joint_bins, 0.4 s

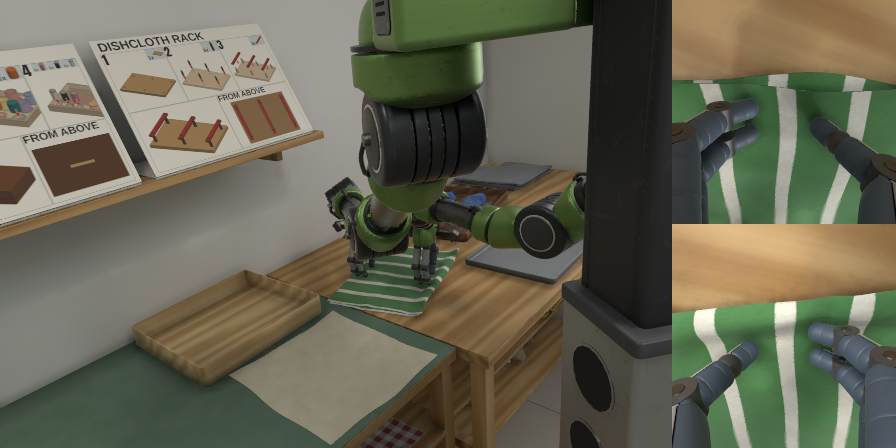R joints -31 42 53 -36 -80 -111, 671 58 18, -1 1 -100, -80 60 1, 40, tips 0 -29 145, 12 28 147, -12 28 147. L joints 2 46 44 28 -62 132, 774 199 18, -1 1 -100, 77 -64 -2, 41, tips 0 30 145, 12 -29 146, -12 -28 146. Torso joints 567. Base. Camera -510 392 635, 93 -9 -35, -14 -98 -12

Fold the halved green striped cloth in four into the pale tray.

128 129 124 128 130 130 83 128 128 128 128 128 128 128 128 128 128 130 122 129 131 126 83 128 128 128 128 128 128 128 128 128 128 128 128 128
